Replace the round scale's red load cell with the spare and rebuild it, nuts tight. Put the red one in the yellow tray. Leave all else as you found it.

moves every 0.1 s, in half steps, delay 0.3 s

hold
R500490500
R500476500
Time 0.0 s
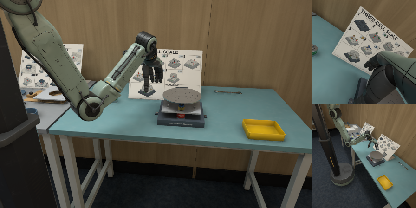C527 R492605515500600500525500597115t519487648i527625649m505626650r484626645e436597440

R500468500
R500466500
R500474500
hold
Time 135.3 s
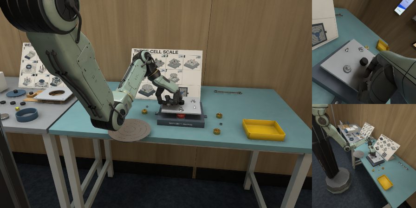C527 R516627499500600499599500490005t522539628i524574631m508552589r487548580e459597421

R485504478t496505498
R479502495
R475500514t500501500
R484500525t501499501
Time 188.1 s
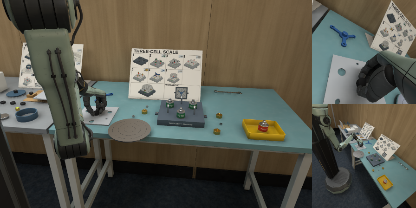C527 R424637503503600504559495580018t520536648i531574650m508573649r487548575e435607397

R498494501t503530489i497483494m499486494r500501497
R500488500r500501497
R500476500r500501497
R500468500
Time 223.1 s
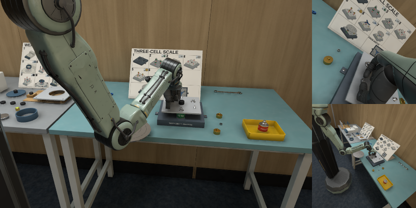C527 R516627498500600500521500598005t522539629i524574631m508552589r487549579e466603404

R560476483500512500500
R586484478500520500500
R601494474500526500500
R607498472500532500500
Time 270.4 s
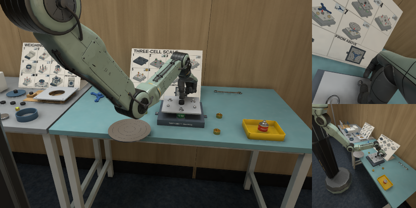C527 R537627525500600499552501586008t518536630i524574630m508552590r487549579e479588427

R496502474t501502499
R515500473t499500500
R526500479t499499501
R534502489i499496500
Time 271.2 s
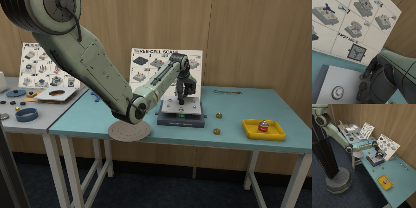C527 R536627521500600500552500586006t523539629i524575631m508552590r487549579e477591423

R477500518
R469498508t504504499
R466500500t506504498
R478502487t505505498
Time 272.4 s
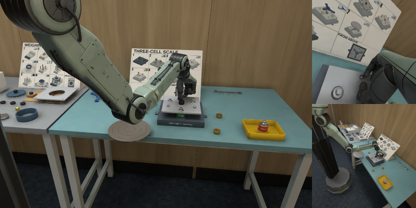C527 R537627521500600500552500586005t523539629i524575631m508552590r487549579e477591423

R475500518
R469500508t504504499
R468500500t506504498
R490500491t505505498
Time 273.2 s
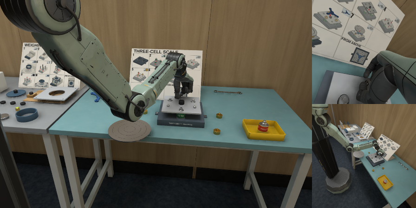C527 R532627525500600500552500586005t523539629i524574631m508552590r487549579e476590426

hold
hold
R500500500500472500500
R500500500500444500500
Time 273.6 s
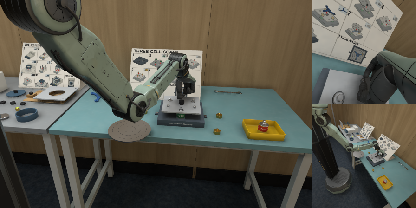C527 R535627523500600500552500586005t522539629i524574631m508552590r487549579e477590425

R503500501500434500500
R501500502501432502500
R501498502501432502500
R501498502501434502500
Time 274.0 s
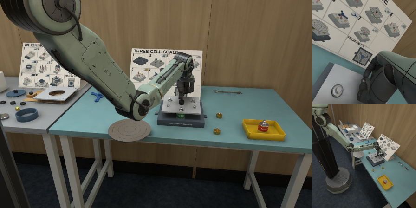C527 R535627523501600499527500596005t522539629i524574631m508552590r487549579e480589425

R501498502501440502500
R500500500501448502500
R498500501500452500500
R498498501500456500500
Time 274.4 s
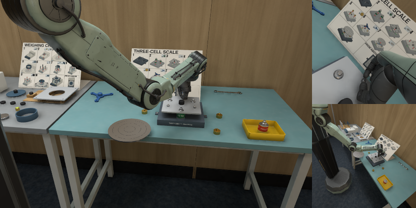C527 R534627524500600500477501597005t522539629i524574631m508552590r487549579e490580430

R500498500501472502500
hold
hold
R500500500500500500500t500501500i500499500
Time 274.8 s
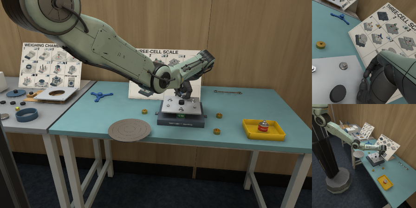C527 R534627524500600500445500584005t522539629i524574631m508552590r487549579e498568436

R500500500t500504500i500495500
hold
Rt500504500i501495500
Rt500498500i501495500
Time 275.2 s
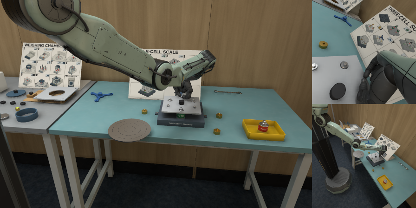C527 R534627524500600500443500582004t522539629i524574631m508552590r487549579e499566437

Rt501502498i501496498m500500499
Rt500502498m500500498r500500498
Rt500504499i500496498m500500497
R501500497500502500500m500500497r500500497
R501500497500518500500t500504499
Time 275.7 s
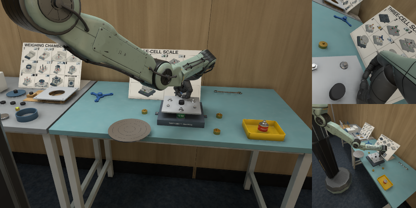C527 R534627524500600500443500582000t522541628i525569631m508552589r487549579e499565438

R502502499500538500500i501495497m500500498r500500498
R501502497500548500500t501505498i501494497m500500498
R501502497500550500500t501506498i502493497r500500498
R501502497500558500500i502492496m500500498
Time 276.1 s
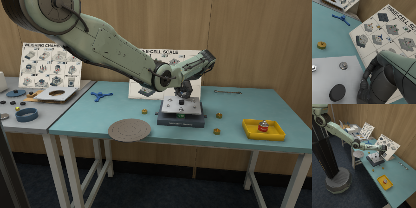C527 R534627524500600500448500586000t522543628i524569631m508552586r487549576e498568436

R499502498499566498500t501507497r500501498
R499502496499570498500
R499502496500568500500t501508497i501491495m500500499
R499502498500566500500
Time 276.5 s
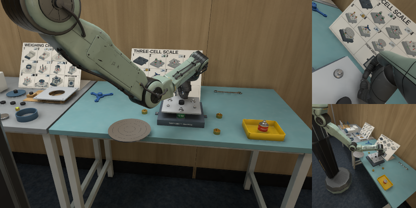C527 R535627524500600500479500598000t522543628i525569631m508552584r487549575e490581429

R499502498499566498500t501509496i501489494m500500498r500500499
R499502498499566498500
R499502498499564498500t501510495i502488493
R497502499499566498500
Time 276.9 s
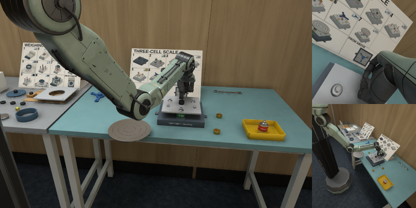C527 R535627523499600500536500593000t522543628i525569631m508552583r487550573e480589425

R497502499499566498500t502511495i503487493m500501499r499501499
R497502499499568498500
R497502499500570500500t502512494i503486492m500501498r500501498
R496504501498570501500
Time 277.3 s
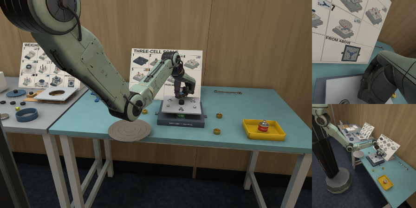C527 R534627523500600500577500564000t522543628i524569631m508552581r487550572e473590427

R496502501497564499500t501510495i501490494r500500499
R497502503497538499500t500503499i500497499m500500501r500500501
R499502503t500499500i499500500
R499502503500502500500i499501500r500500501
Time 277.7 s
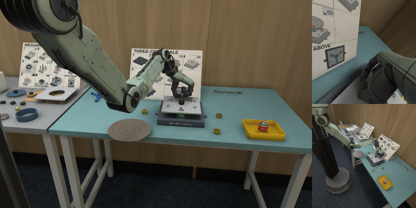C527 R534627522500600501599500516000t523543629i527569631m508554579r487551571e471585435

Rt501499500i500502500
Rt500498500i500502500
Rt500496500i500504500
R500500500t500494500i499506500m500499503r500499503
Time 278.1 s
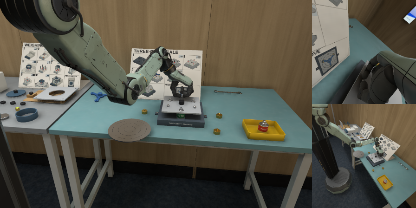C527 R534627522500600500600500499000t522542629i526569631m508554580r486551571e470582440

Rt500496500i498505499m500499506r500498505
Rt500499500m500500507r500499506
Rm500500506r500499505
hold
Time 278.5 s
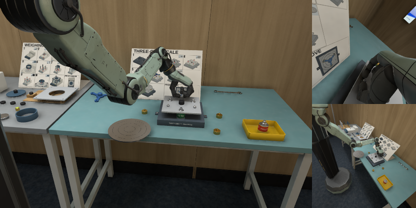C527 R534627523500600500600500499004t522539629i526572631m508554580r486551571e470582440

Rr500499502
Rm500500501
hold
hold
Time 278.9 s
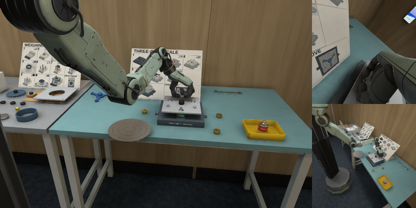C527 R534627523500600500600500499008t522537629i524576631m508553589r486549579e470582440

R500488500t500499500
R501478497500496500500t500502499i500498499m500500499r500500499
R505474490500478500500t500501500i500499500m500500501r500500501
R510478481498458501500t500501499i500498499m500500499r500501500
R514486475500450500500t500503499i500496499m500500497r500501497
R516492475500448500500t500499500i499500500m500500501r501500500
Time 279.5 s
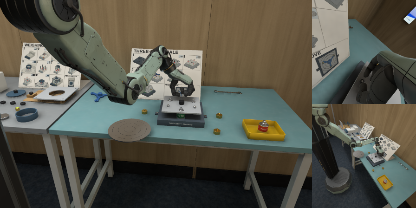C527 R534624523500600500600500500008t522537628i524576630m508553589r486548579e471582440

R515496477500448500500t500499501m500500502r500499501
R514496480501448502500
R511498479501450502500
R511498479501450502500
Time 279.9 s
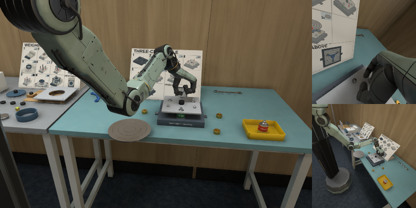C527 R536621518501600499594500535004t522539627i524573629m508552587r487549578e472589430

R512498480500448500500
R512500480500448500500
R511500479501450502500
R514500480501450502500
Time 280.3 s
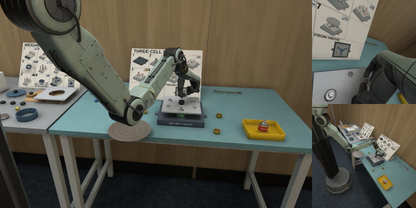C527 R539620513500600500573500568007t522538629i524575630m508552590r486548580e475592422

R514500480501448502500
R512500480501448502500
R512500480501450502500
R512500480498450501500
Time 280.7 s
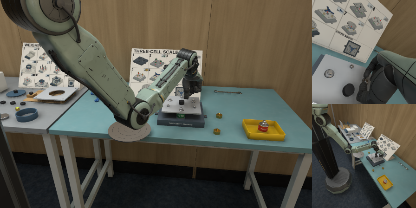C527 R541620509501600500541500591007t522538629i524575630m508552590r486548580e481592418

R513502478498448501500
R513500478501448502500
R514500475501448502500
R514500475498450501500
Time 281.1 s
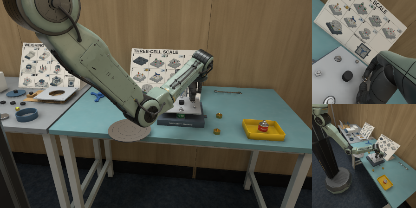C527 R543620505501600500507500600007t522538629i524575630m508552590r486548580e489589417

R516502475498452501500
R516500475499456503500
R511500483499472503500
hold
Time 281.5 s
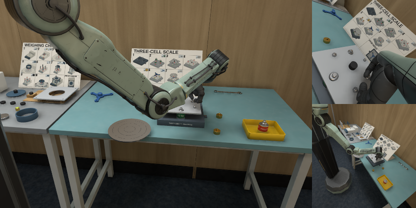C527 R547620499501600500463500593007t522538629i524575630m508552590r486548580e498582419

hold
hold
R492514495
R488528490
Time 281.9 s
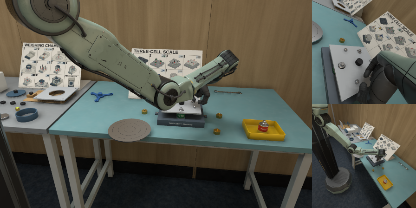C527 R549621496500600500444500583007t522538629i524575630m508552590r486548580e504576421

R491532493
R497524499
R500514500
R500506500
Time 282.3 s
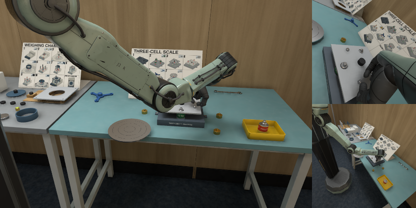C527 R547624495500600500444500583007t522538629i524575630m508552590r486548580e502578420

R500500500
Rt500502500i500499500
Rt500505500i501496500
hold
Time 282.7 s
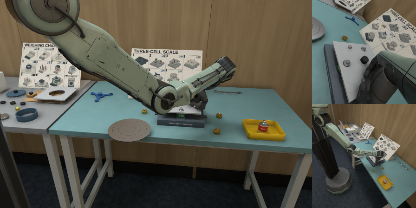C527 R547627495500600500444500583007t522538629i524575630m508552590r486548580e502579420

Ri501495500
Rt500502500i500496500
Rt500497500i500498500
Rt501504497i501495497m500500498r500501498
Rt501511494i502489494m500499496r500500496
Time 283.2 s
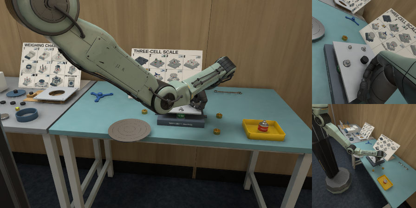C527 R547627495500600500444500583000t522542629i525571630m508552590r486548580e502579420

Rt502517491i503485490
Ri503485491m500500496r500500496
R502500499500504500500t502517491i503483490m500500496r500500497
R501500497500530500500m500500496r500500497
R499502496499558498500i500483490m500500496r500501497
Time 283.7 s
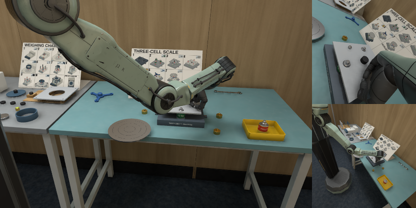C527 R547627495500600500444500583000t523543628i525570630m508552586r486548576e501579420

R500502496499572498500m500500496r500501497
R500502496502576499500
R503502497502576499500m500500496r500501497
R501502497500576500500
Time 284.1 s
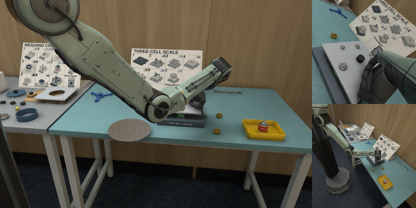C527 R547627494500600499470501596000t522543628i525570631m508552581r486549572e497585416

R501502497500574500500
R501502497499570498500m500502499r500501498
R501502497499570498500
R500502496499570498500
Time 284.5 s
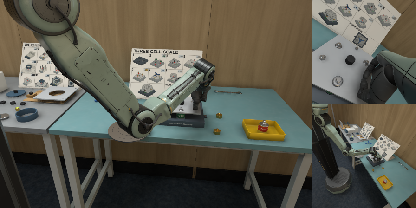C527 R547627494499600500528500596000t523543628i524570631m508552577r486550569e484595409

R500502496500568500500
R500502496500568500500
R499502496499568498500
R499502498499570498500
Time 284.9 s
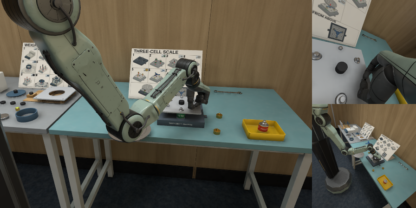C527 R547627493500600500573500568000t523543628i524570631m508554576r486551567e475599409

R499502498500572500500
R499502498498574501500
R499502496498576501500
R497502499500578500500
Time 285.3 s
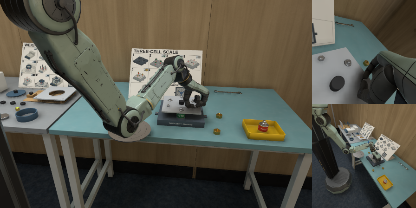C527 R547627493500600500596500528000t523543628i524570631m508554576r486551567e472598414

R497502499500580500500
R497502499498562501500t501509496i502491495
R499502498498528501500t501500500i500499500
Rt500499500i500501500
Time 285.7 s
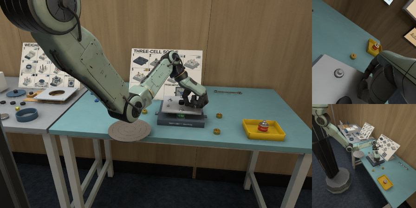C527 R546627493501600501596500470000t523543628i524569631m508554576r486551567e473591426

R501502497501500502500
Rt500499500i500502500
R501502502t500498500i500502500
Rt500495500i499505500m500500501r500500501
